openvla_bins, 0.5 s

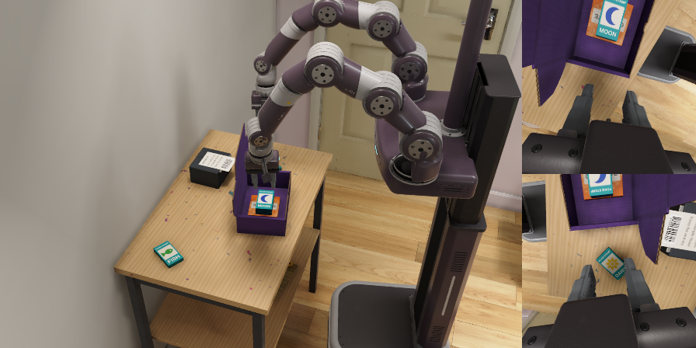R 18 -159 2013, 1 88 48, -100 0 3, 39. L 10 27 1780, 7 63 78, 100 -3 -6, 40. Base. Camera 1403, -1 -76 -65

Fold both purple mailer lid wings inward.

84 122 128 109 138 140 107 63 144 110 151 134 144 110 128 128 128
